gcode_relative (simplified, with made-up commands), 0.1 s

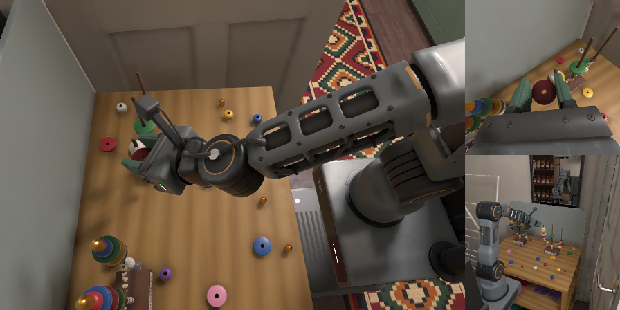R 586 -41 265, 76 -40 -52, -47 -88 -1, 41. Base. Camera 478 187 716, -9 -43 -90, -99 9 6

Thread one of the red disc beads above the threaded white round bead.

G91 G1 X-4.0 Y-5.7 Z3.8 A0.0 B0.0 C-0.6 S31.1
